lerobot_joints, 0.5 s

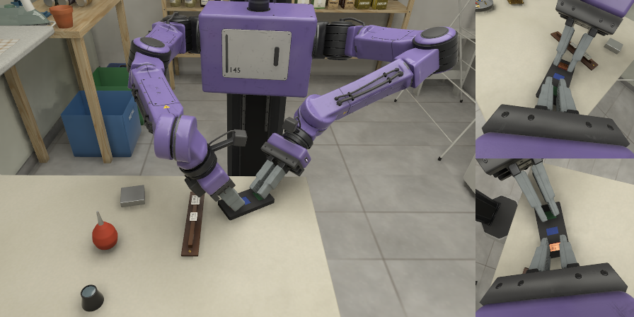R joints 97 5 73 36 105 105 -129, 614 -13 28, -24 44 -86, 84 54 4, 22. L joints 109 45 62 115 35 31 56, 575 42 27, 64 -54 -55, -65 -76 0, 13. Torso joints 574. Camera 1169 47 548, -80 -7 -60, -10 100 1
{"right_j1.pos": 97.4, "right_j2.pos": 5.1, "right_j3.pos": 73.0, "right_j4.pos": 36.1, "right_j5.pos": 104.9, "right_j6.pos": 105.0, "right_j7.pos": -128.6, "right_grip.pos": 24, "left_j1.pos": 108.6, "left_j2.pos": 44.7, "left_j3.pos": 61.6, "left_j4.pos": 114.9, "left_j5.pos": 35.2, "left_j6.pos": 31.3, "left_j7.pos": 56.3, "left_grip.pos": 14, "t1.pos": 574.1}

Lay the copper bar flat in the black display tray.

{"right_j1.pos": 96.7, "right_j2.pos": 1.1, "right_j3.pos": 71.3, "right_j4.pos": 29.4, "right_j5.pos": 104.0, "right_j6.pos": 109.9, "right_j7.pos": -132.1, "right_grip.pos": 20, "left_j1.pos": 108.5, "left_j2.pos": 44.2, "left_j3.pos": 61.1, "left_j4.pos": 114.5, "left_j5.pos": 35.7, "left_j6.pos": 31.2, "left_j7.pos": 55.9, "left_grip.pos": 14, "t1.pos": 573.7}
